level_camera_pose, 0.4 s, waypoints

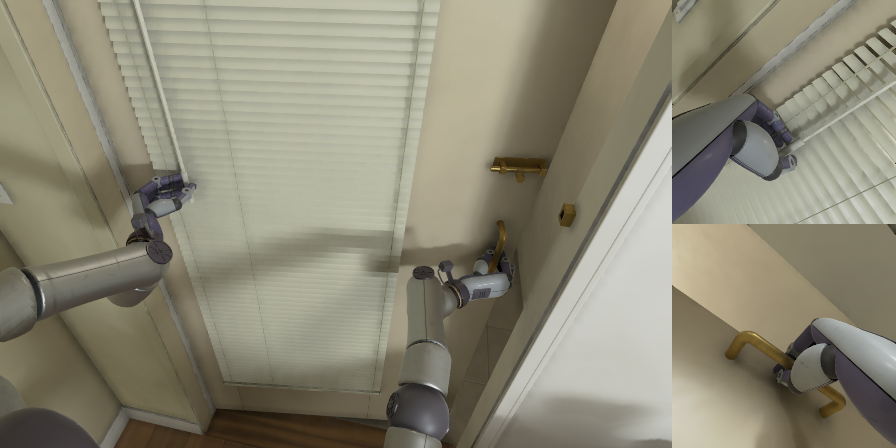R 389 774 733, 39 1 92, 92 -1 -39, 0, tips 16 47 136, 23 55 138, 5 53 137, -12 52 134. L -315 584 742, 58 0 81, 81 0 -58, 22, tips 16 -32 136, 24 -71 138, 6 -71 137, -14 -71 134. Camera 1776, 1 68 73, 100 -1 0
R597694433539501592592499461000t500500500i500500500m500500500r500500500 L421646436558500581581500442022t500500500i500500500m500500500r500500500

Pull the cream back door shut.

R596693423539501592592499461000t505529486i498480490m500492495 L416646423558500581581500442022
